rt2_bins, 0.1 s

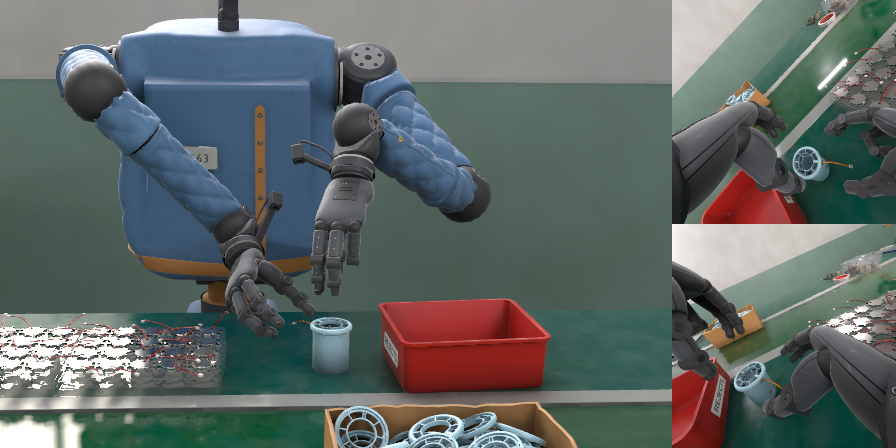R 561 102 66, 48 70 -53, 83 -56 0, 73, tips 17 2 123, 28 92 125, 6 92 125, -13 40 67. L 599 161 138, 0 0 -100, -97 23 0, 74, tips 17 -2 124, 28 -92 125, 6 -92 125, -13 -40 67. Camera 1980 71 549, -97 7 -24, 6 100 1

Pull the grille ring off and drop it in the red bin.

0 132 134 124 128 128 128 74 128 128 128 128 128 128 128 128 128 128 128 128 128 128 125 128 128 128 69 127 134 127 128 126 127 128 126 128 128 129 130
